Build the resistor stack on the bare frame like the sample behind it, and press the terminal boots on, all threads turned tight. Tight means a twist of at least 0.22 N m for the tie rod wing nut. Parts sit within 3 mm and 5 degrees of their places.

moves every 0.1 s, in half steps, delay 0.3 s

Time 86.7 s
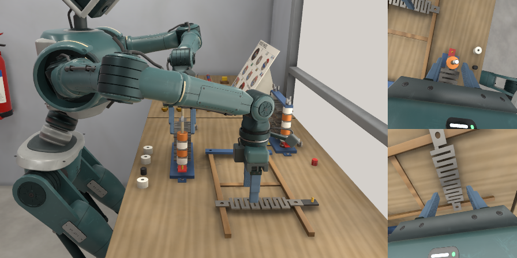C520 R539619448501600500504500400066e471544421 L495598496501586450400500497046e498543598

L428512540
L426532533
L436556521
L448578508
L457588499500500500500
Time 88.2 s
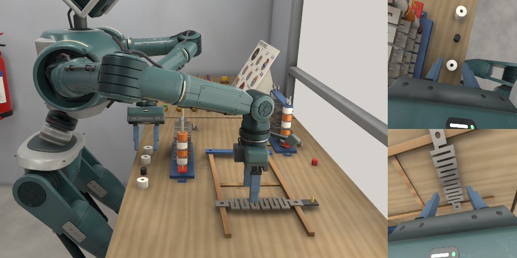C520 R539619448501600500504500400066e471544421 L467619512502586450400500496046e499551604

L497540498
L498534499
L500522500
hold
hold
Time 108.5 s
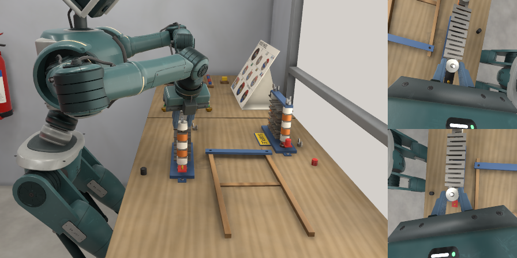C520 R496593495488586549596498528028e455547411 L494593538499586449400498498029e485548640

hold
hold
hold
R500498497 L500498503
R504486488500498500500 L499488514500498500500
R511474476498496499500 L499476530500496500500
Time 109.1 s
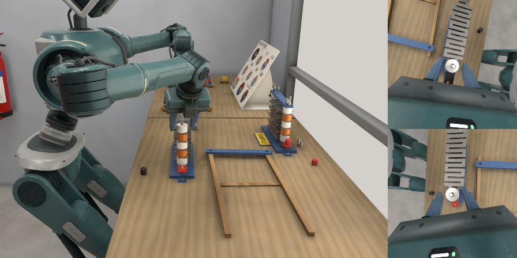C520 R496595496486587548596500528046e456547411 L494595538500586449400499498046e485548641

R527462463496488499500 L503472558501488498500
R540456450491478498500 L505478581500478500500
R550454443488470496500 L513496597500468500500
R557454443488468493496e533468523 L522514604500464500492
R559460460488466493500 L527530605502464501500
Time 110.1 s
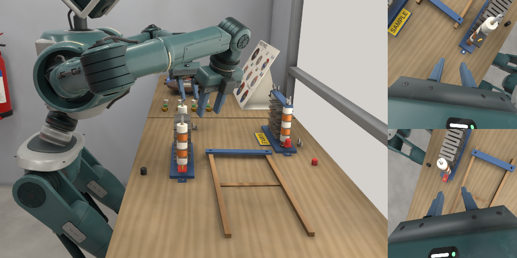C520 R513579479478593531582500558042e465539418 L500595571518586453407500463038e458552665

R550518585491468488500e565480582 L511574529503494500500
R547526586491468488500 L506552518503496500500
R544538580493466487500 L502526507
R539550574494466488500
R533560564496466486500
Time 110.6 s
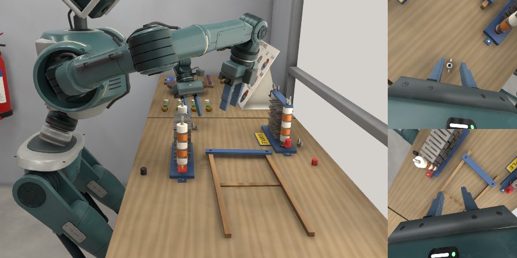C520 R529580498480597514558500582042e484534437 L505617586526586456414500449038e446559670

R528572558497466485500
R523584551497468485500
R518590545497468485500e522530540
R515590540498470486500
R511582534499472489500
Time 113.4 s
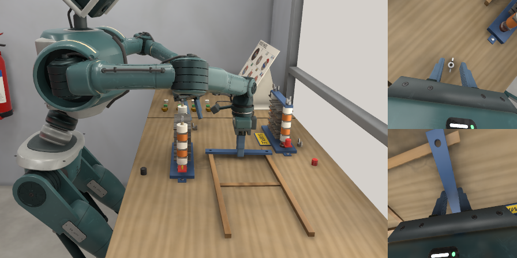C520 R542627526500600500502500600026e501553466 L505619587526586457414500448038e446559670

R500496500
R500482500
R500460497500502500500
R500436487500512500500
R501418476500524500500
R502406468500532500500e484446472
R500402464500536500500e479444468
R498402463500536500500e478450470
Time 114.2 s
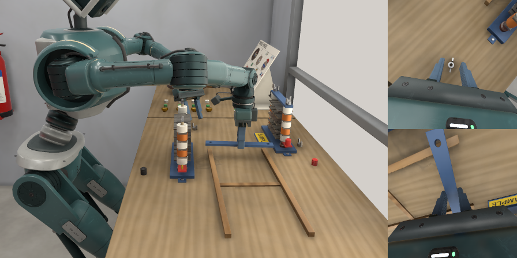C520 R542618524500600500508500600026e501549464 L505619587526586457414500448038e446559670

R497406465500536500500e478456473
R489414471500536500500e479460475
R480424477500538500500e479460478
R470434484500538500500e478462480
R459442491500536500500e476464481
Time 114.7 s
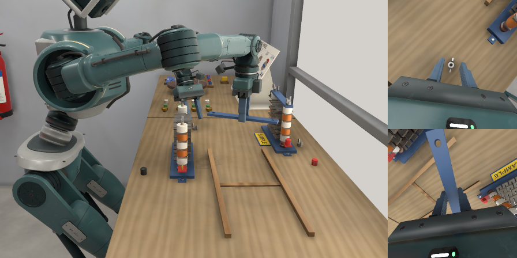C520 R541593515501600500540500592026e495536456 L505619587526586457414500448038e446560670

R447454499500536500500e476470481
R438464505499536502500e476472481
R430474511500536503500e477472484
R424480516502538501500
R421488517500538500500
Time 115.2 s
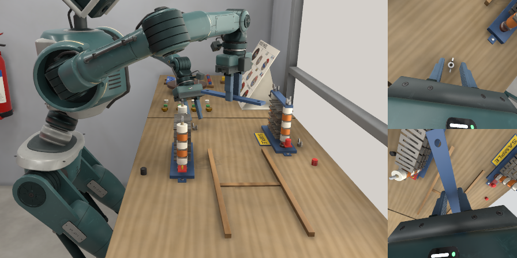C520 R530578513501600500569499573026e489526450 L505619587526586457414500448038e446560670

R422494515500536500500
R427502512500536500500
R431508507502538501500
R436514503502538501500e482482491
R440518499499538502500e483482492
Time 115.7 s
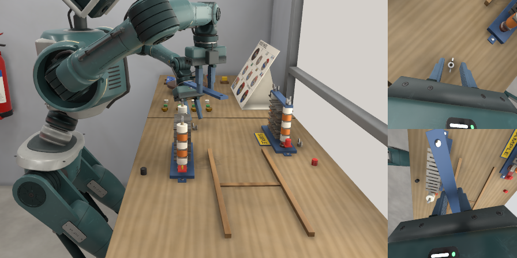C520 R510574517501600500589499545026e483520447 L505619587526586457414500448038e446560670

R448522495499536502500e486488492
R457524494500532500500e487494490
R467522494502524501500e491496493 L500500500
R478516495500516500500
R490506497500510500500
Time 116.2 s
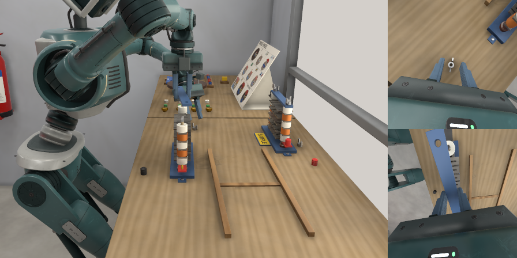C520 R495580517500600500599500513026e479516444 L505619587526586457414500448038e446559670

hold
hold
hold
hold
R516506502
R532514502
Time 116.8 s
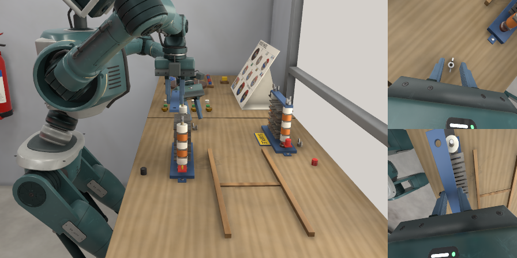C520 R491583516500600500600500502026e477515443 L505619587526586457414500448038e446559670

R529518502
R514518501
R506516499
R501518498
R500518500
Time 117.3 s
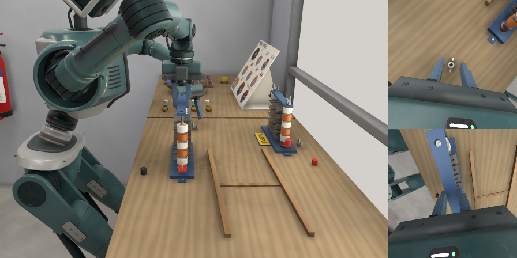C520 R496586516500600500600500502026e479517444 L505619587526586457414500448038e446559670

R499518502
R499518502
R500516500
R500508500
hold
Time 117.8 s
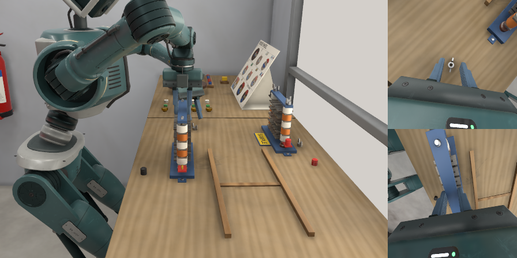C520 R496591516500600500600500502026e481519444 L505619587526586457414500448038e446559670

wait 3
L500518497
R500504500500500500516 L500536497
L500542497
L500536500
L499522502
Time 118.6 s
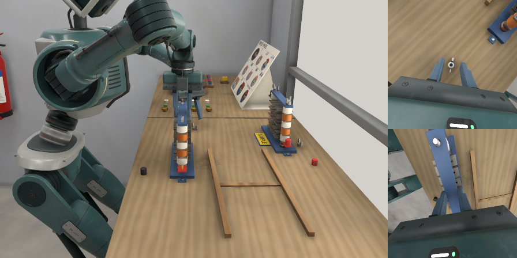C520 R496593516500600500600500502026e482520444 L505620586526586457414500448038e446560670

hold
hold
L500500500500500500462
hold
hold
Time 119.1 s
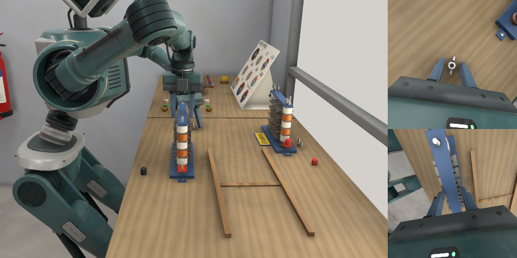C520 R496593516500600500600500502042e482520445 L504627586526586457414500448038e448562670

hold
hold
hold
R498496499
R499482494502500501500
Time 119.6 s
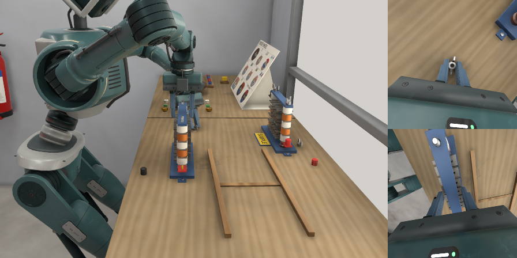C520 R496593516500600500600500502042e482520445 L504627586526586457414500448017e448562670

R503466487504500501500 L501496498
R503458467510504500500e461502446 L500480497
R505456445518510499500e441516420 L498460493500502500500
R505460425524512499500e422538398 L493440477500510500500
R506468415528514499485e412560395 L488424460500520500500
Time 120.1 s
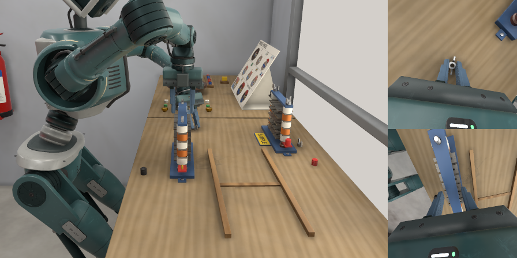C520 R496588514500600502600500502042e480520442 L505627586526586457414500448017e448562670

R502494417528516499500 L484414446500524500500
R495524422530516498500 L481412437500526500500
R489554430530514498500 L476414430499526502500e555466475
R486572433529516495500 L475416425499524502500e562460467
R484580434529516495500 L477422423500524500500e565458459
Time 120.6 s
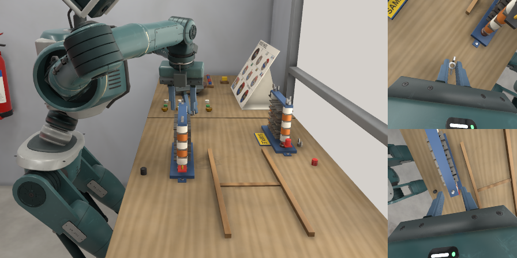C520 R497582494503596526599500489042e460532417 L501608577520586454408500461017e451558668

R484578429529516495500 L476428420500526500500e567458451
R485562419525514494500 L476434417498526499500
R486548408523512493500 L477446419498526499500
R488530399519510495500e399568522 L484464434499522502500
R490514393515510497500 L490478451499516502500
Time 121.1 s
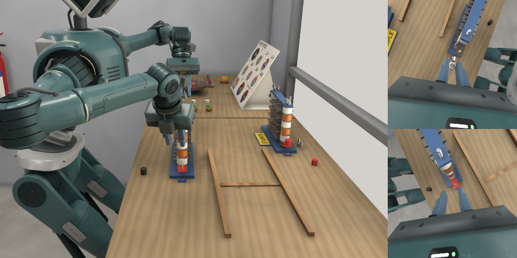C520 R493601475513585551597500475027e428560404 L495587557508587451401500484017e468547658

R492494394511506496500 L494490475
R491480391508504496500e473518512
R494468391504504498500e493510505 L500500500
R496462392503502500500e507500498
R497460394503502500500e516490492
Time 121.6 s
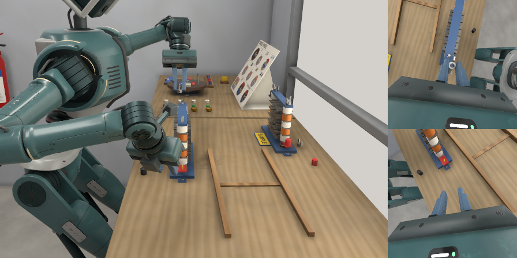C520 R489605448521576562595500468027e404576409 L491580544501586450400500498017e480542646

R498460396e523488490
R498458399501500498500
R499460408503500500500
R500470426
R501478450500500500500
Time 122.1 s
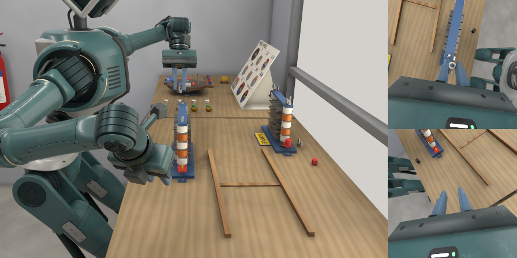C520 R487596419524573564594500465027e405576409 L491580544501586449400500498017e480542646

R503486474
hold
hold
hold
L508506483
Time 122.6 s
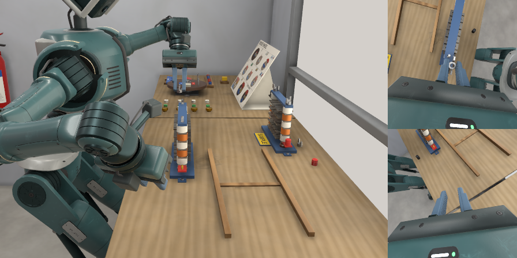C520 R487590405524572565594500465027e411571407 L491580544501586449400500498017e480542646

L515510468
L512514469
L509512479
L503512490
L502512497
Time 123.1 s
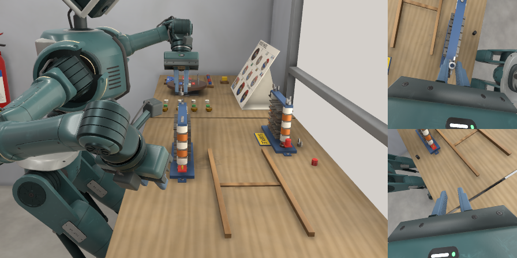C520 R487590405524572565594500465027e411571407 L493582540501586450400499498017e482542643

L500512500
L500512500
hold
hold
hold
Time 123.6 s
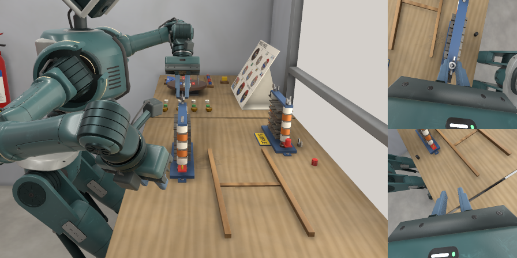C520 R487590405524572565594500465027e411571407 L494585538501586449400500498017e484543641

L500506500
L500510500500504500500
L500508500500516500500
L497502500503528500527
L499502502516522500500
L501502506530508498500e518458458
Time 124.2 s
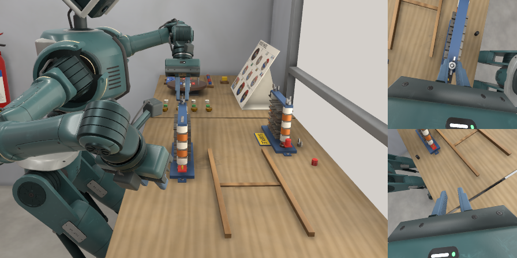C520 R487590405524572565594500465027e411571407 L494587538500586449400500499017e485544641

L500500503538500494500
L503500505539500495500
L517500524538500497500
L533500542538500497500
L545500530534502496500
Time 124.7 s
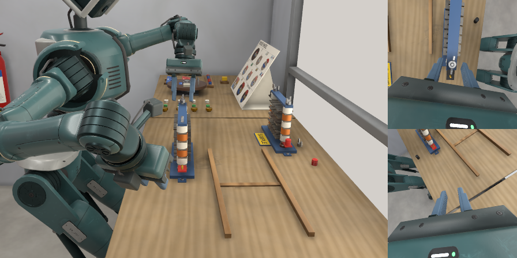C520 R487590405524572565594500465027e411571407 L493587539496594466401500512044e488538632

L550500504527502495500
L543500471515502497500
L530500449
L500502442
L475502445
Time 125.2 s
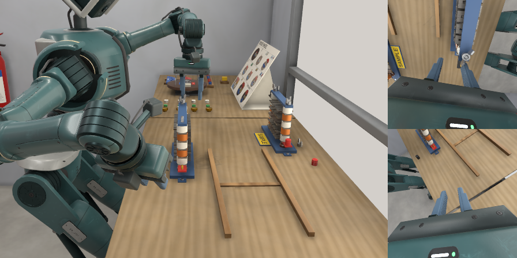C520 R487590405524572565594500465027e411571407 L502588544499600497401499513044e491531620

L455500467
L447500496500502500500
L458500528
L473500550
L501500560e485500557
